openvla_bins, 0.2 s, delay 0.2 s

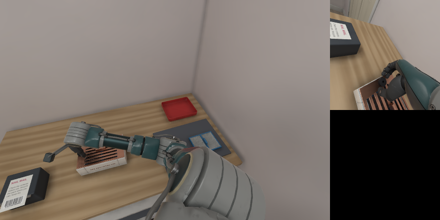R -381 189 683, 0 72 69, -80 -41 44, 34, tips 15 22 124, 24 71 125, 6 71 125, -10 40 66, -22 40 59. Base. Head -64 44. Camera 693, 0 -72 -69

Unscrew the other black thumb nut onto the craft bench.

128 128 127 129 187 186 89 128 128 128 128 128 128 128 128 128 128 128 128 128 128 128 128 128 128 128 128
